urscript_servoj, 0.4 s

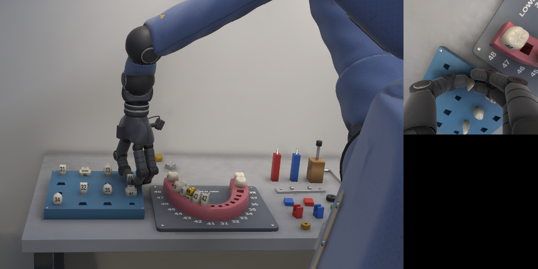R joints -32 131 10 108 -52 22 -14, 669 -574 831, 2 -1 -100, -83 56 -2, 5, tips 0 -16 159, 15 9 159, -15 15 160. Torso joints 510. Base. Camera 94 777 1420, 27 -92 -30, -95 -31 7
servoj([-0.5622, 2.2891, 0.1702, 1.8864, -0.8996, 0.3895, -0.2480])
rq_move(246)
set_thumb([0.000, -0.016, 0.159])
set_index([0.015, 0.009, 0.159])
set_middle([-0.015, 0.015, 0.160])
set_torso([0.510])
set_base([0.000, 0.000, 0.0000])

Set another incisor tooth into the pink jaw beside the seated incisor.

servoj([-0.5517, 2.2907, 0.1687, 1.8879, -0.9054, 0.3961, -0.2494])
rq_move(255)
set_thumb([0.000, -0.013, 0.157])
set_middle([-0.015, 0.012, 0.159])
set_base([0.000, 0.000, -0.0002])
